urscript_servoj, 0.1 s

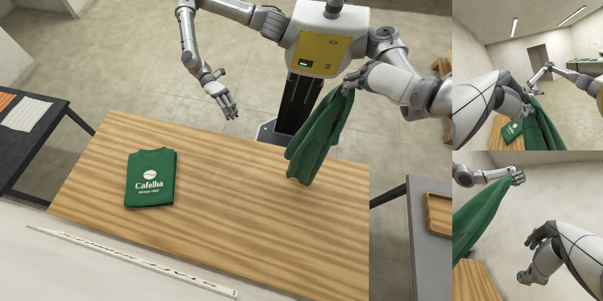R joints 126 104 -132 116 -142 -22 -116, 566 -289 501, 52 53 -67, 47 48 74, 59, tips 12 14 134, 25 89 136, 7 88 135, -12 89 131. L joints 93 32 -8 63 125 -106 -8, 576 52 762, -43 -37 -83, 8 89 -44, 0, tips 17 -44 134, 27 -54 136, 6 -54 136, -11 -51 132. Torso joints 842. Base. Camera 1064 -110 1220, -42 -19 -89, -30 95 -6
servoj([2.2064, 1.8067, -2.3039, 2.0169, -2.4847, -0.3801, -2.0237]) # right
rq_move(111) # right
set_thumb([0.012, 0.014, 0.134]) # right
set_index([0.025, 0.089, 0.136]) # right
set_middle([0.007, 0.088, 0.135]) # right
set_ring([-0.012, 0.089, 0.131]) # right
servoj([1.6318, 0.5647, -0.1385, 1.0940, 2.1809, -1.8565, -0.1481]) # left
rq_move(255) # left
set_thumb([0.017, -0.044, 0.134]) # left
set_index([0.027, -0.054, 0.136]) # left
set_middle([0.006, -0.054, 0.136]) # left
set_ring([-0.011, -0.051, 0.132]) # left
set_torso([0.842])
set_base([0.000, 0.000, 0.0000])

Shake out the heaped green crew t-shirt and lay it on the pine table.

servoj([2.1990, 1.8051, -2.3016, 2.0154, -2.4770, -0.3829, -2.0334]) # right
rq_move(110) # right
set_thumb([0.013, 0.014, 0.134]) # right
servoj([1.6652, 0.6002, -0.2154, 1.1208, 2.1959, -1.8523, -0.2592]) # left
set_thumb([0.023, -0.086, 0.110]) # left
set_index([0.018, -0.029, 0.123]) # left
set_middle([0.005, -0.040, 0.128]) # left
set_ring([-0.011, -0.052, 0.132]) # left
set_torso([0.843])
set_base([0.000, 0.000, -0.0003])
